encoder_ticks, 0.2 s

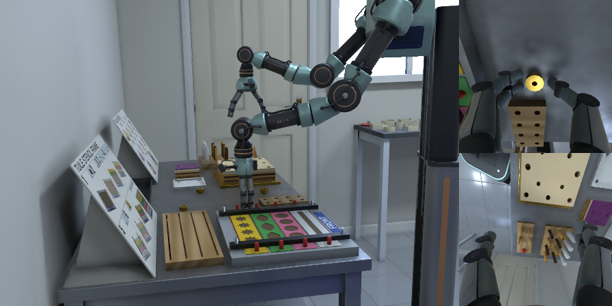R joints 38 -7 75 -6 -113 -27, 597 -183 252, 0 0 -100, 87 49 0, 126, tips 0 -75 145, 12 74 146, -12 74 147. L joints 25 6 53 5 -78 104, 537 293 19, 0 0 -100, 31 -95 0, 38, tips 0 28 145, 12 -27 146, -12 -27 146. Torso joints 934. Base. Camera 313 1631 450, 19 -96 -20, -98 -19 -3
2482,1967,2899,1979,766,1736,126,0,-75,145,12,74,146,-12,74,147,2331,2116,2656,2110,1157,3236,38,0,28,145,12,-27,146,-12,-27,146,934,0,0,2048

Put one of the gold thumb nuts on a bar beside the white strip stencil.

2483,1967,2898,1979,767,1736,126,0,-74,145,12,74,146,-12,74,146,2331,2116,2656,2110,1157,3236,25,0,23,145,12,-23,146,-12,-22,146,934,0,0,2048
